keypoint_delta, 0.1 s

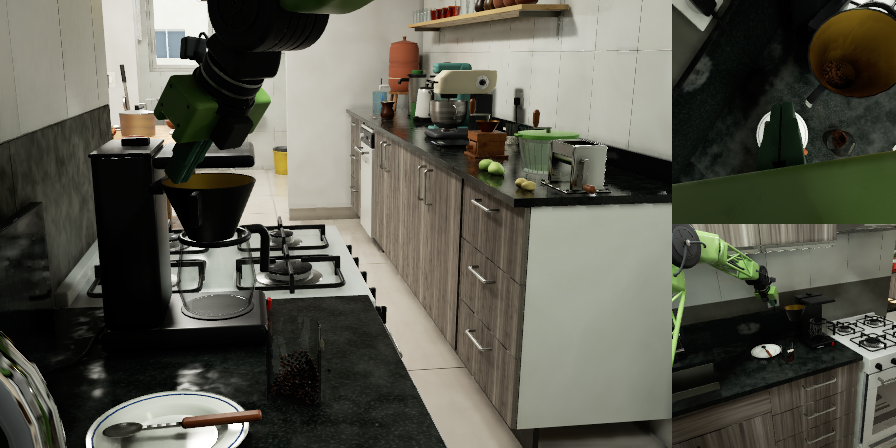R -186 140 788, -51 77 39, 60 0 80, 0. Base. Camera 428, 0 24 97, 100 0 0

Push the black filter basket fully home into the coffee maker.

R499502501497500497503500504 B500500500
